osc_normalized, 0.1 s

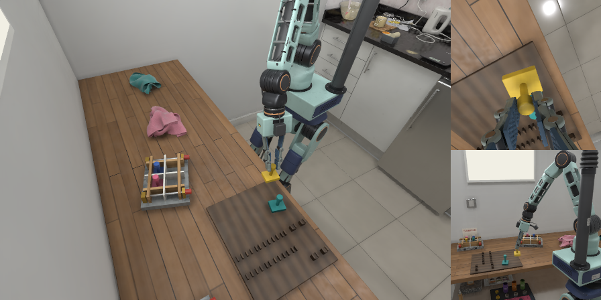R 400 249 147, 11 30 -95, -92 38 1, 20. Camera 855 566 765, -42 -55 -72, -80 60 2

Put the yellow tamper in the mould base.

[0.087, -0.061, 0.063, -0.020, 0.027, -0.132, 1.00]
